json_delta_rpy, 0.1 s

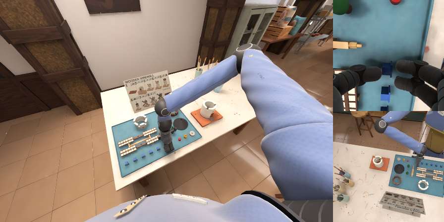R 500 -16 30, 0 0 -100, -91 -41 0, 21, tips 0 -22 158, 15 21 160, -15 21 160. Base. Head -3 47. Camera 137 -8 781, 68 -3 -74, -5 -100 0

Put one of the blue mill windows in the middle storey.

{"arm": {"position": {"x": -0.2, "y": 0.0, "z": -0.7}, "grip": 0.13}}
